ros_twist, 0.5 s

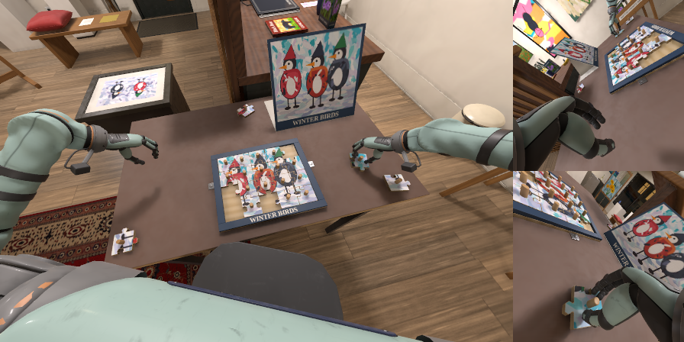R 532 -283 23, 0 0 -100, 57 82 0, 26, tips 13 20 104, 20 59 106, 6 59 105. L 368 388 112, 0 0 -100, -77 64 0, 27, tips 13 -20 104, 20 -59 105, 5 -59 106. Camera 144 -7 528, 48 13 -87, 18 -98 -4

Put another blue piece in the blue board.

right_twist: {linear: {x: 0.000, y: 0.000, z: 0.000}, angular: {x: 0.00, y: 0.00, z: 0.00}}
right_gripper: {position: 0.014}
right_thumb: {thumb_x: 0.000, thumb_y: 0.010, thumb_z: 0.000}
right_index: {index_x: 0.000, index_y: -0.016, index_z: 0.000}
right_middle: {middle_x: 0.000, middle_y: -0.013, middle_z: 0.000}
left_twist: {linear: {x: 0.000, y: 0.000, z: 0.000}, angular: {x: 0.00, y: 0.00, z: 0.00}}
left_gripper: {position: 0.027}
left_thumb: {thumb_x: 0.000, thumb_y: 0.000, thumb_z: 0.000}
left_index: {index_x: 0.000, index_y: 0.000, index_z: 0.000}
left_middle: {middle_x: 0.000, middle_y: 0.000, middle_z: 0.000}
